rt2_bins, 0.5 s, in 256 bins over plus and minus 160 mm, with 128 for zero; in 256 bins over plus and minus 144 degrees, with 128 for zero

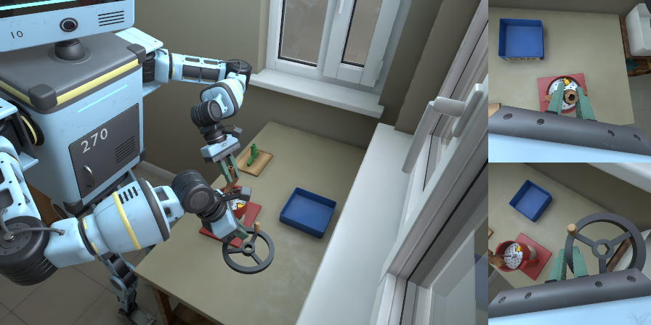R 581 -63 236, 36 38 -85, 73 -69 -1, 13. L 448 125 214, 50 -14 -86, -27 -96 0, 21. Base. Camera 808 -501 877, -35 68 -64, 88 47 2

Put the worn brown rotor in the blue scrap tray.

0 128 128 128 128 128 128 254 152 144 149 128 128 130 255 128 128 128
